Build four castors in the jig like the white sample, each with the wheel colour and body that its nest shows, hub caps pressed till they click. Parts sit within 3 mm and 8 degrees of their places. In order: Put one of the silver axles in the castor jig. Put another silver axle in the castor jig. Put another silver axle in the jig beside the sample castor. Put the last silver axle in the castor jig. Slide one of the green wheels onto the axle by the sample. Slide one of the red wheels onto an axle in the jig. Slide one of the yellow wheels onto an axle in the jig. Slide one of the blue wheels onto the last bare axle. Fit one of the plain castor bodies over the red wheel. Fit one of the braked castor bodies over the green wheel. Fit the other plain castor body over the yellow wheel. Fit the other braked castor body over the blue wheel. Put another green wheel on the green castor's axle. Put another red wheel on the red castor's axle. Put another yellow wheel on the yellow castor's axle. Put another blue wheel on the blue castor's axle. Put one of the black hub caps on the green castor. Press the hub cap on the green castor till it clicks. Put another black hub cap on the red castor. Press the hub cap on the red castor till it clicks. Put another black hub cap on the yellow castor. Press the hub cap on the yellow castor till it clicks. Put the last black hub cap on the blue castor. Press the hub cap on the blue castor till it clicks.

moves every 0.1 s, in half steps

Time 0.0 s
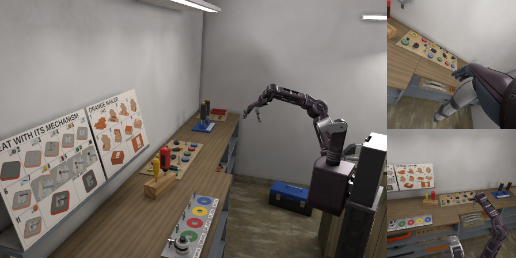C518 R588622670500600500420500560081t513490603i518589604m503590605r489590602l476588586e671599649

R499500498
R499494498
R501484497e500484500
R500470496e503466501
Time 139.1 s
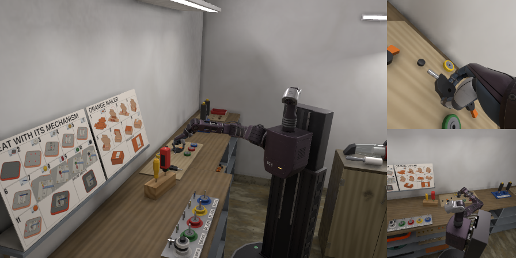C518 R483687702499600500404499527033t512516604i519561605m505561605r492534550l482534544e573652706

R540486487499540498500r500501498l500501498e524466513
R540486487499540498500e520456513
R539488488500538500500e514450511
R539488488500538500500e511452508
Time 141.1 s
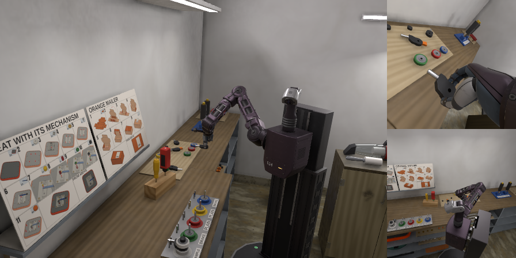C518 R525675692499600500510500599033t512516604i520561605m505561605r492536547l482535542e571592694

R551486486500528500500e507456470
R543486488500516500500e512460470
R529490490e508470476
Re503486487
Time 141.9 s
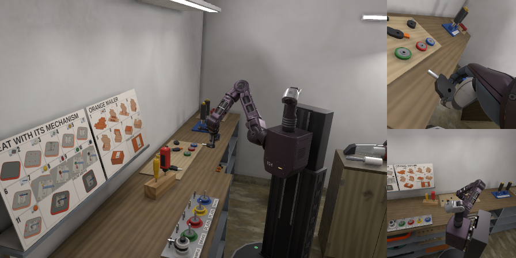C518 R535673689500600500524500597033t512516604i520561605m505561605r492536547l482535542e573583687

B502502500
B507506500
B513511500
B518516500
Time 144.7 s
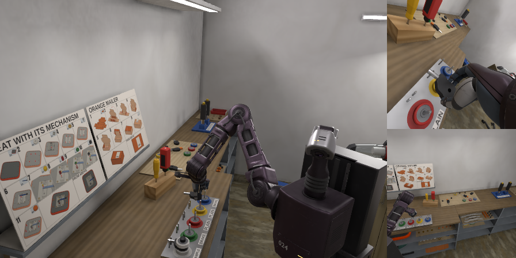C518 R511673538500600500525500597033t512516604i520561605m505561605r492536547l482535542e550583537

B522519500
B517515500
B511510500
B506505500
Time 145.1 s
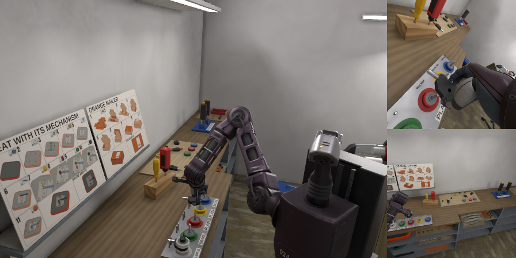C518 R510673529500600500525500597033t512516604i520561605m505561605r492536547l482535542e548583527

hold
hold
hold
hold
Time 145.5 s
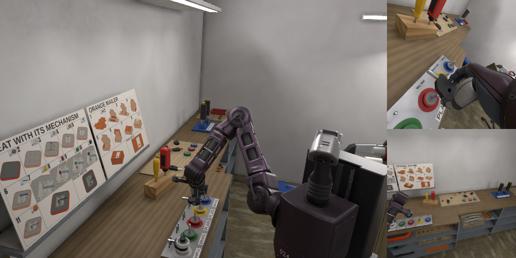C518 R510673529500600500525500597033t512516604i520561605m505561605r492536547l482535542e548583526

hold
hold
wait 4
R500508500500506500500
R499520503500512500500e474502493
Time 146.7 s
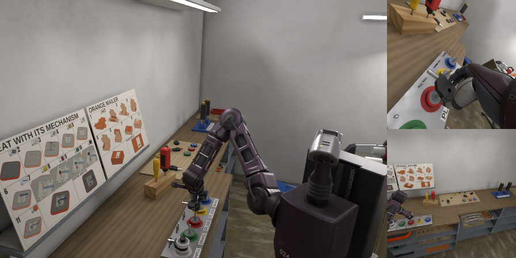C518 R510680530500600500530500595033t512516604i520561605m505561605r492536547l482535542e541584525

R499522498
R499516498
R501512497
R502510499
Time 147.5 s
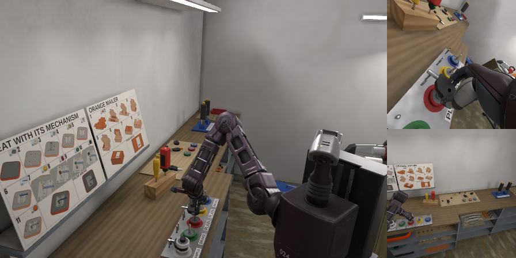C518 R509685530500600500530500595033t512516604i520561605m505561605r492536547l482535542e538588526

hold
R501512497
R501524497
R501530497
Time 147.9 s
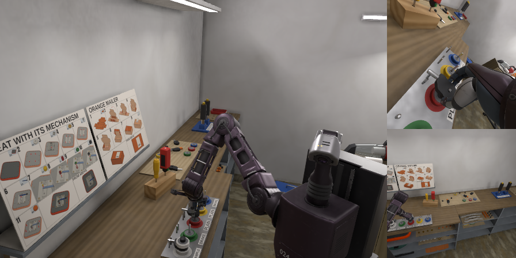C518 R509688530500600500530500595033t512516604i520561605m505561605r492536547l482535542e536590527

R501528497
R502522499
R502516499t502517496i500492498m499492497
R499508498t500506499i500497499m500497499
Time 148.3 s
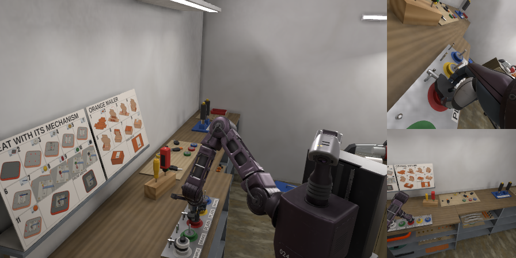C518 R510693530500600500530500595033t512515604i520561605m505561605r492536547l482535542e533593528

R499504498t500499500i500501500m500501500
R501502497t500497500i500503500m500503500
Rt500496500i500505500m500505500
Rt501494500i500507500m500508500r500500503l500499503
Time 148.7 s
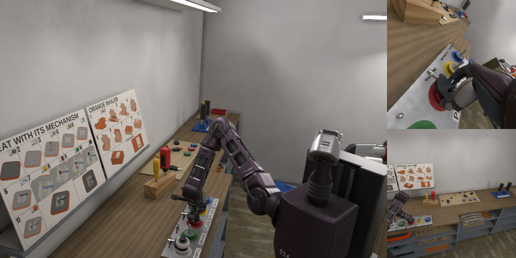C518 R510693530500600500530500595041t512512604i520565605m505565605r492536547l482535543e532594528

Rt501496500i500505500m500505500r500499503
Rt500498500r500498506l501498505
R499486498t500498500i500503500m500503500r500499504l500499502
R497466499r500500503
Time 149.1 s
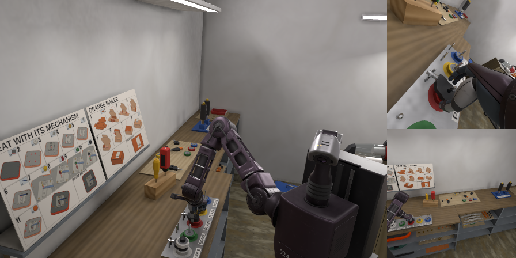C518 R509692530500600500531500595050t513508604i520570605m505570605r492534553l482533547e533593528

R487444506r500500502l500500501
R469430520
R445428534500498500500r500500502
R428434544500496500500l501500501e507478483
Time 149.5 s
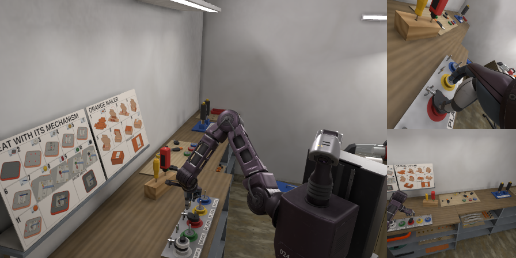C518 R501678535500600500530500595052t513507604i520571605m505571605r492534554l482533548e539586525

R418440551500494500500r500500501l500500501e488486479
R415442553l500500501
R415444553500496500500l500500502e470504488
R416448555500494500500e462508486
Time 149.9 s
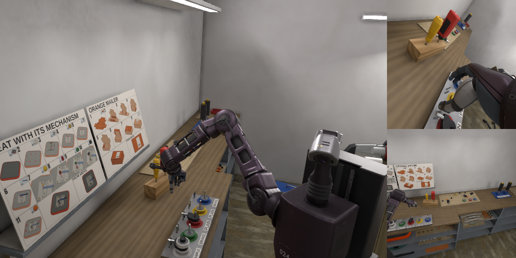C518 R484666546501600499527501596052t513507604i520571605m505571605r492534555l482533549e536585522

R417448552501494502500e455512482
R420450551501494502500e450518480
R428454544e448518476
R439462539503496501500e447520475
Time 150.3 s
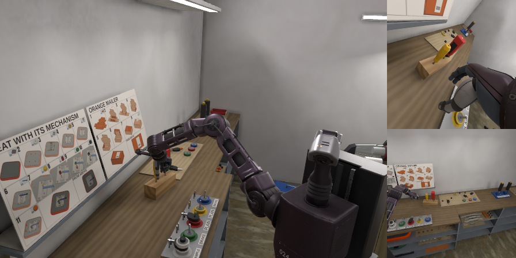C518 R468656557501600499524501597052t513507604i520571605m505571605r492534555l482533550e526587518

R451468531e454522480
R462476523e465524488
R478484513e476518492
hold
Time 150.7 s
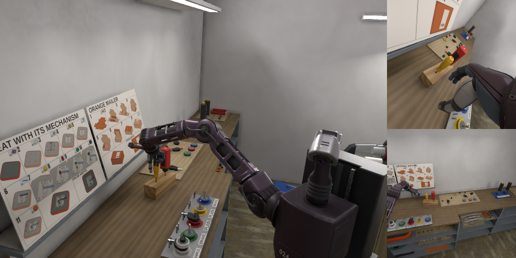C518 R461652561501600500523500597052t513507604i520571605m505571605r492534555l482533550e518591515

hold
R502498499
hold
hold
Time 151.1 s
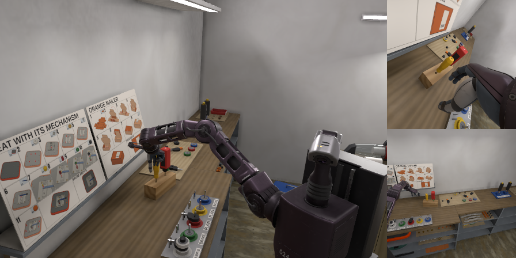C518 R461652561500600500523500597052t513507604i520571605m505571605r492534555l482533550e518592514

B499499500
B495495500
B490490500
B488489500
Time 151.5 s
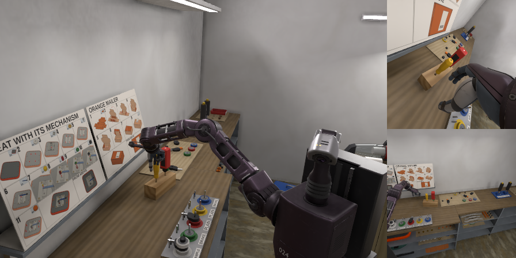C518 R461652565500600500523500597052t513507604i520571605m505571605r492534555l482533550e518592517

hold
B498498500
B500500500
B499499501
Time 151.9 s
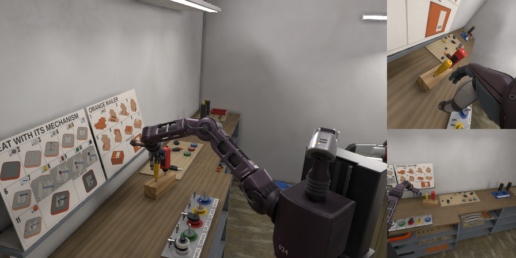C518 R461652566500600500523500597052t513507604i520571605m505571605r492534555l482533550e519591520

B497498500
B496496500
B496496500
B495495500
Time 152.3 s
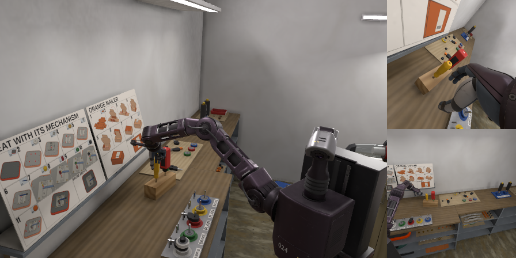C518 R462652569500600500523500597052t513507604i520571605m505571605r492534555l482533550e519592522

B494495500
B494494500
B494494500
R501498497 B493494500
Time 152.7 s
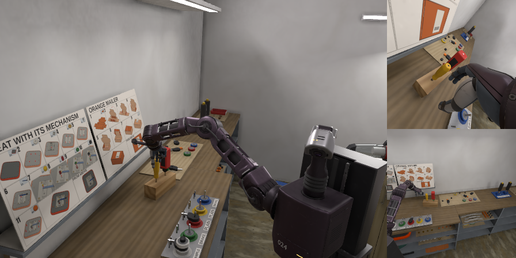C518 R462652572500600500523500597052t513507604i520571605m505571605r492534555l482533550e520592525

B493494501
B493493501
B492492500
B492492500
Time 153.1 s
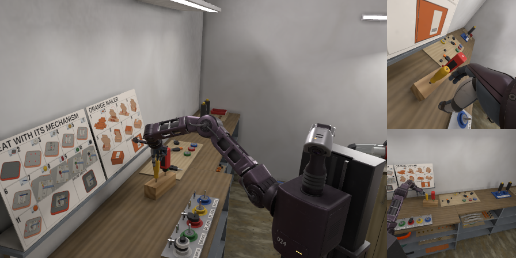C518 R462652577500600500523500597052t513507604i520571605m505571605r492534555l482533550e520591529

B492493500
B492493500
B492493500
B492493500
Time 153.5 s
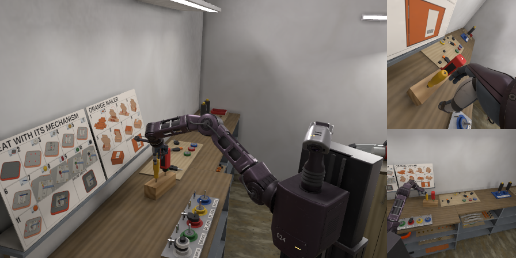C518 R463652581500600500523500597052t513507604i520571605m505571605r492534555l482533550e521591534

B493493500
B493493500
B493493500
B493494500
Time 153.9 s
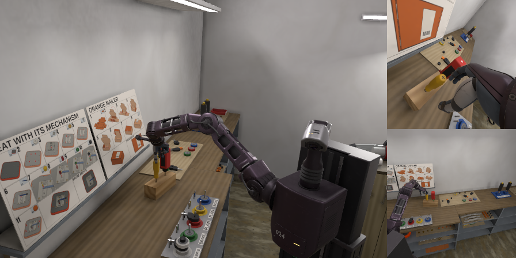C518 R464652585500600500523500597052t513507604i520571605m505571605r492534555l482533550e521591538

B494495501
B495495501
B496495500
B496496500
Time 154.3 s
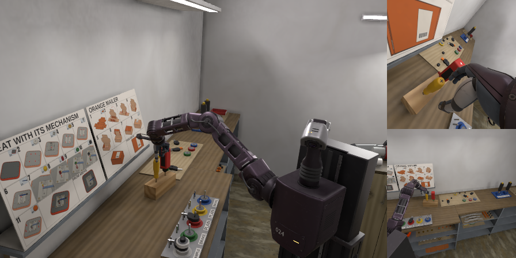C518 R464652588500600500522500597052t513507604i520571605m505571605r492534555l482533550e522591541

B496497500
B497498500
hold
B499499500
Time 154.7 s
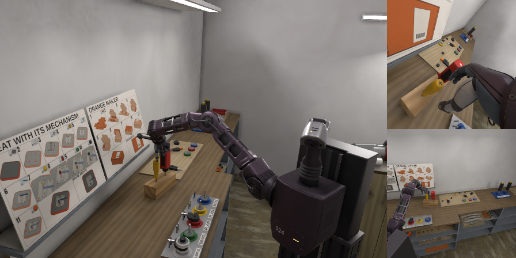C518 R464652589500600500522500597052t513507604i520571605m505571605r492534555l482533550e522591542

hold
hold
hold
B500499500
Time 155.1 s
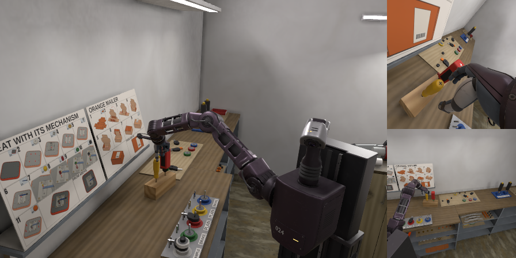C518 R464652590500600500522500597052t513507604i520571605m505571605r492534555l482533550e522591543

B499499500
B498499500
B498499500
B498498500
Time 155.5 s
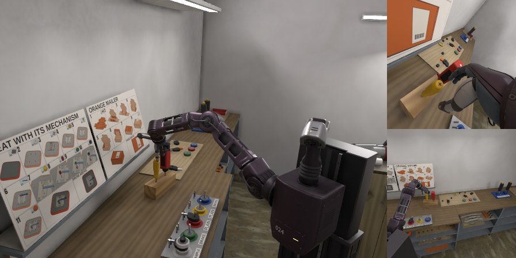C518 R464652590500600500522500597052t513507604i520571605m505571605r492534555l482533550e522591543

B498498500
B498498500
B498498500
B497497500
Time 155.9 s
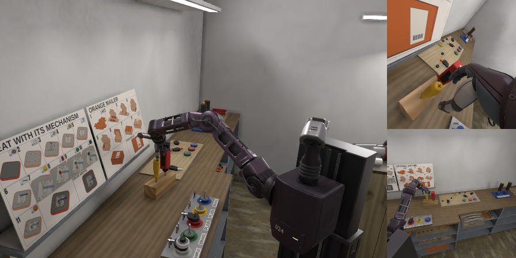C518 R465652592500600500522500597052t513507604i520571605m505571605r492534555l482533550e522591545

B497497500
B497497500
B497497500
B497497500
